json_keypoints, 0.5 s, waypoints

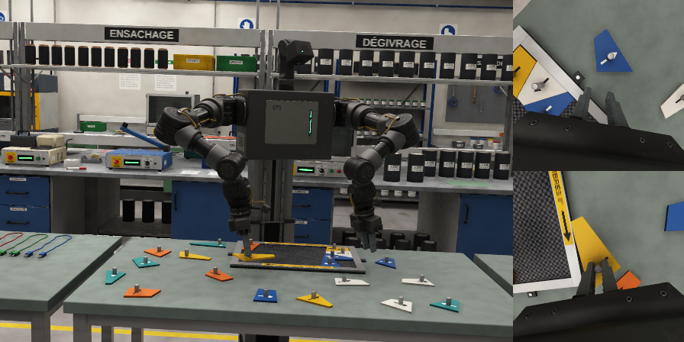R 484 -257 74, 6 20 -98, 97 -25 0, 13. L 477 183 67, -9 25 -96, 96 28 -1, 28. Base. Camera 2172 -731 581, -95 28 -14, 28 96 4
{"right": {"points": [477.6, -281.2, 191.7, 468.4, -253.2, 74.3, 500.1, -261.2, 74.4]}, "left": {"points": [487.4, 153.2, 183.2, 499.9, 189.9, 67.2, 454.2, 176.6, 67.8]}, "base": [0.0, 0.0, 0.000]}

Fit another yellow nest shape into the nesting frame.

{"right": {"points": [431.7, -216.2, 191.9, 411.3, -198.8, 74.5, 429.0, -189.6, 74.5]}, "left": {"points": [483.5, 198.9, 179.5, 492.2, 248.6, 68.0, 446.9, 234.0, 68.1]}, "base": [0.1, 0.0, 0.001]}
